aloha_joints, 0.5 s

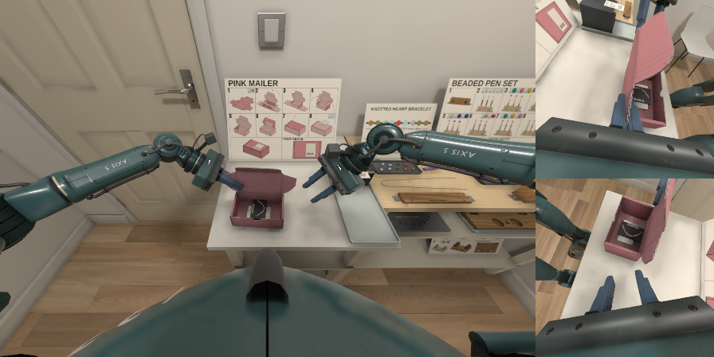R joints 87 56 -97 111 -70 55 -73, 424 -121 98, -1 58 -81, 88 39 27, 36. L joints 63 48 -74 94 -60 57 -66, 465 84 82, -7 -81 -59, -100 7 2, 2. Torso joints 346. Base. Head 0 46. Camera 110 0 475, 70 0 -72, 0 -100 0
[1.100, 0.835, -1.287, 1.638, -1.040, 0.999, -1.145, 0.01, 1.520, 0.978, -1.685, 1.933, -1.223, 0.951, -1.271, 0.33, 0.346, 0.000, 0.000, 0.000, -0.001, 0.802]

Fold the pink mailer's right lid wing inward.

[1.098, 0.828, -1.282, 1.629, -1.040, 1.013, -1.181, 0.00, 1.430, 0.971, -1.646, 1.765, -0.995, 0.874, -1.254, 0.33, 0.347, 0.000, 0.000, 0.000, -0.001, 0.802]
